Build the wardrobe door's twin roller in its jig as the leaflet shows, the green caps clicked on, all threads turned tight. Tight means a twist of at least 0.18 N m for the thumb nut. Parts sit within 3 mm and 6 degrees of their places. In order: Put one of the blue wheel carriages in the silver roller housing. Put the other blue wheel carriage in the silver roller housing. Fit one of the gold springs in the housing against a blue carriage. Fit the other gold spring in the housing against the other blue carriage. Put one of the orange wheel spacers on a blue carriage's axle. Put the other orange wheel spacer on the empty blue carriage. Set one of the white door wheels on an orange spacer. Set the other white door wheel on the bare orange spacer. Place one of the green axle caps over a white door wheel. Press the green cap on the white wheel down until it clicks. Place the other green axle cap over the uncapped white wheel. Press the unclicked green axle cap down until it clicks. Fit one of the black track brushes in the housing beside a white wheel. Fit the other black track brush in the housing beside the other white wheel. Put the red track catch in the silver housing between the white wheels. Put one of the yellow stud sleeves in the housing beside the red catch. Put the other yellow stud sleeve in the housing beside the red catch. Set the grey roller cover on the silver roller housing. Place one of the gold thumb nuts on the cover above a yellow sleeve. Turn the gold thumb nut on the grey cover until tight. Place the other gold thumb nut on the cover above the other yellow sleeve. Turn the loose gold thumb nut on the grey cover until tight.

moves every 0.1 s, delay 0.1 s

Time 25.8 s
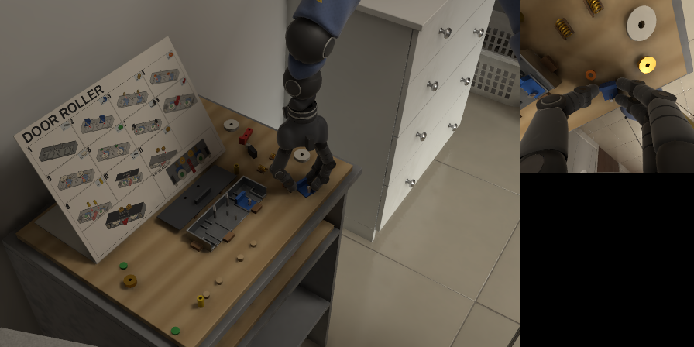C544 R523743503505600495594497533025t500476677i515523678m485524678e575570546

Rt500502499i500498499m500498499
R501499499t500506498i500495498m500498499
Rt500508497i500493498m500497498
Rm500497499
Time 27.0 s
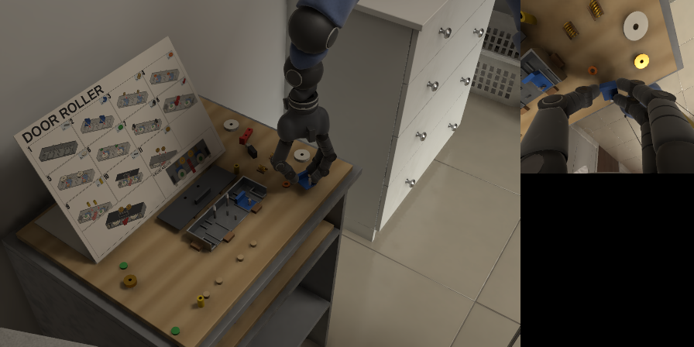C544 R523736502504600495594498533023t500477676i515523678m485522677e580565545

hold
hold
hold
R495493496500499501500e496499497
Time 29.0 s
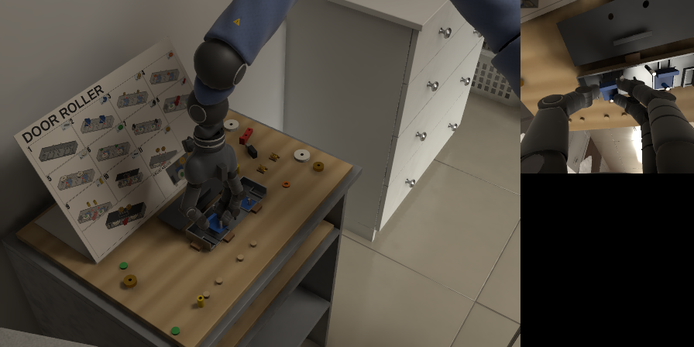C544 R475739472499599486580509559023t500477676i515523678m485522678e546586538

hold
hold
R501500500
R501501500500501500500
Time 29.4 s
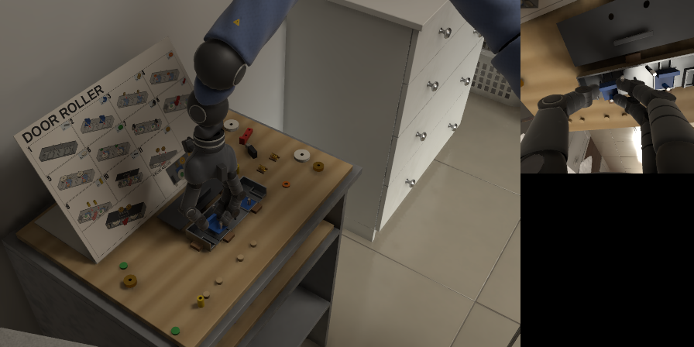C544 R475739472499599486580509559023t500477676i515523678m485522678e546586538

R501503500
R501504501
R501503501501500499500
R502501501502500498500
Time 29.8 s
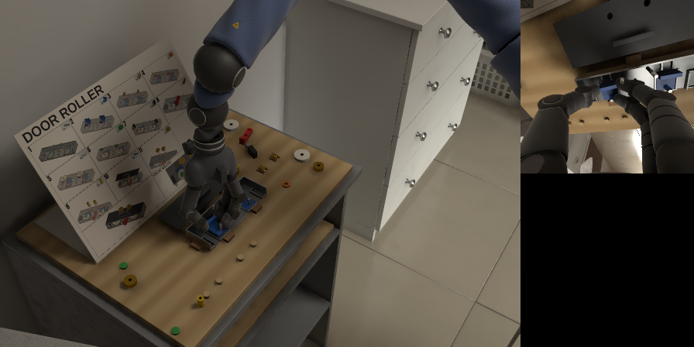C544 R475741472500599486581508559023t500477676i515523678m485522678e545587538

R502500499502500498500t500505498
R502500499503500498500t500506498i500494498m500498499
R502499498
Rt500505499i500495499m500499500
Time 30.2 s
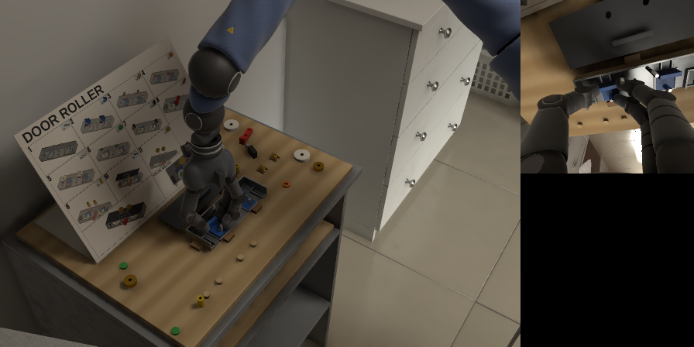C544 R475742472502599490581504559023t500477676i515523678m485522678e542588535

hold
R502498500
Rt500505498i500494498
hold
hold
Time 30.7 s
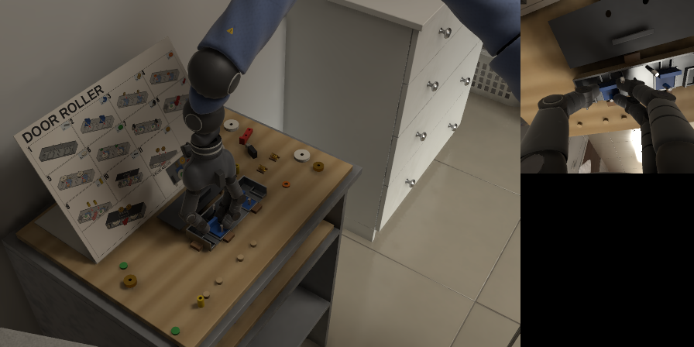C544 R475742472502599490581504559023t500477676i515523678m485522678e542587535

Rm500498499
Ri500493498
R502498499
Rt500506498
R502498500
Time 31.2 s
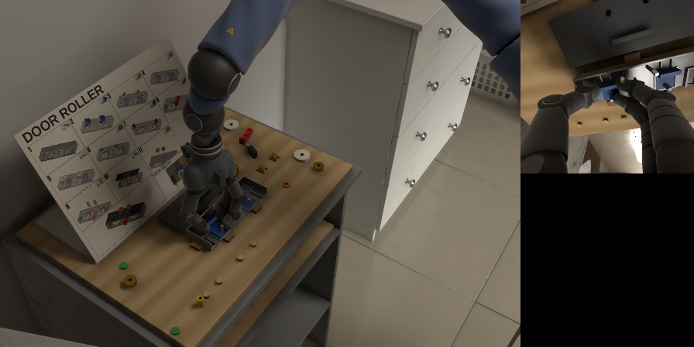C544 R475742471502599490581504559023t500477676i515523678m485522678e542587535

hold
hold
Rm500498500
Rt500503499i500496499m500499500
Rt500501500i500499500m500500499
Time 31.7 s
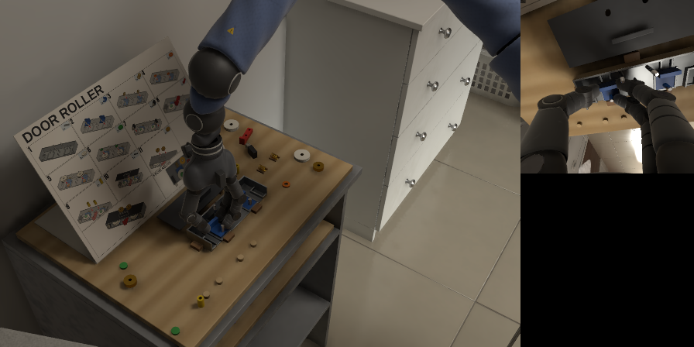C544 R475741471502599490581504559023t500477676i515523678m485522678e542587535

Rt500498500i500502500m500502500
Rt500497500i500503500m500503500
Rt500497500i500504500m500504500
Ri500502500
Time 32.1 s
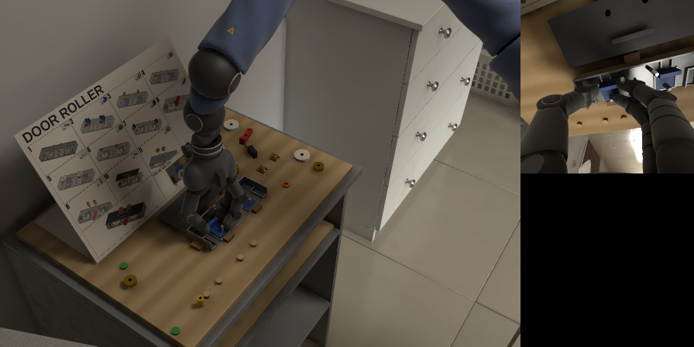C544 R475741472502599490581504559028t500475676i515525678m485524678e542587535

hold
hold
R501496499t500499500
R501492499t500498500
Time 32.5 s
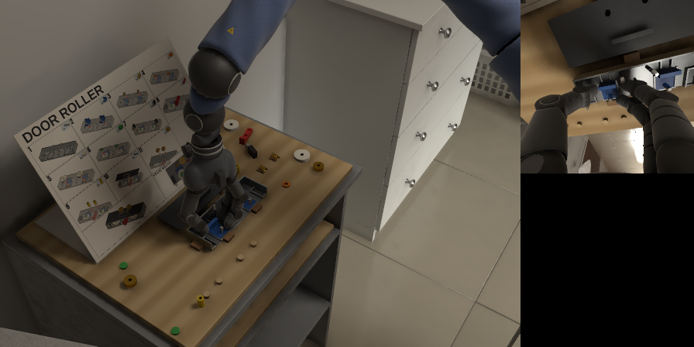C544 R475741472502599490581504559031t500473676i515527678m485527677e542587535

R502484500502500500500
R502475499505500501500i500501500m500501501
R501472498507500502500
R502476498507500502500
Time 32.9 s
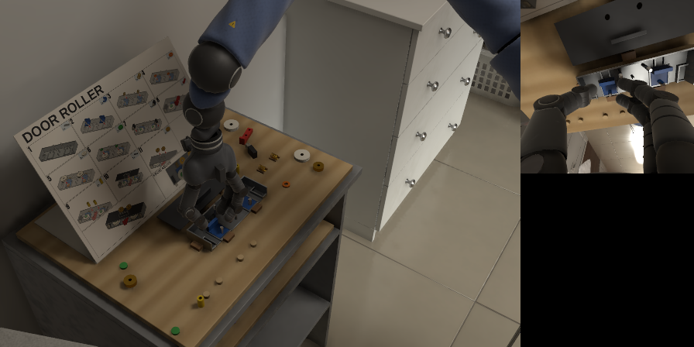C544 R475734471501600494581502559033t500471676i515527678m485527678e544580531

R502484499505500501500
hold
hold
hold
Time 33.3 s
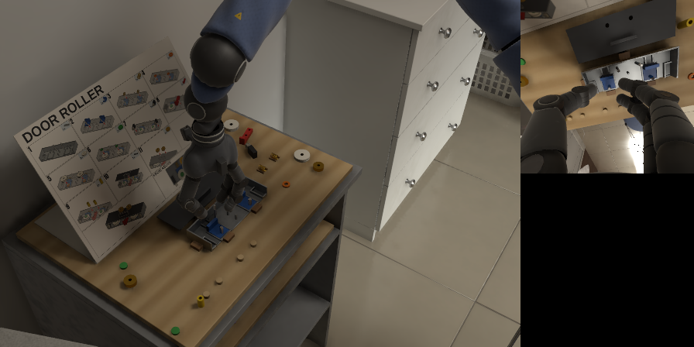C544 R476729471500600500581500559034t500471676i515528678m485528678e544577528

R501498499
hold
hold
R501498499
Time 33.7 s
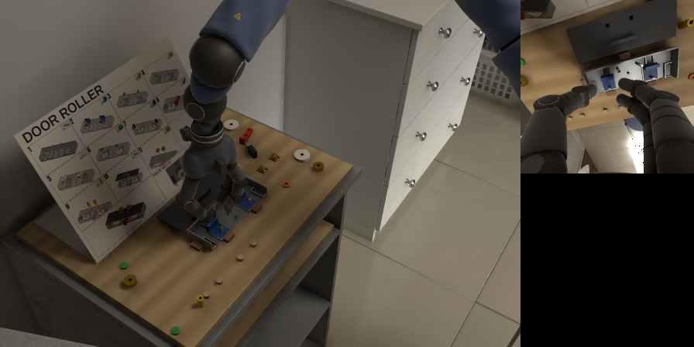C544 R476729471500600500581500559034t500471676i515528678m485528678e544576528

hold
R501498500
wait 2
Rt500499500
Rt500491504i500509503m500509503
Rt500470506i500528505m500528505
Rt500455504i500549503m500544503
